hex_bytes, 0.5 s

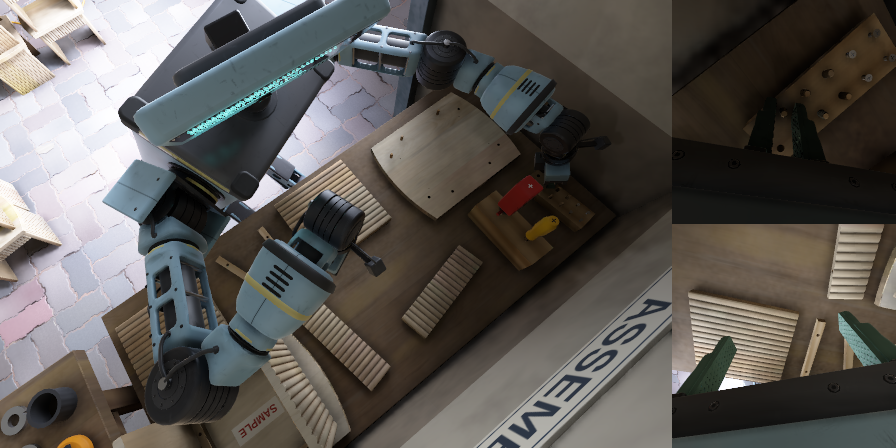R -31 680 174, 0 100 0, -47 0 -88, 110. L 518 836 408, 34 94 -8, -20 -1 -98, 18. Base. Camera 880, -6 94 33, 100 6 0

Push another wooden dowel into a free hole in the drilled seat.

80080080080080080000083F7FF747800800800FFF800800800
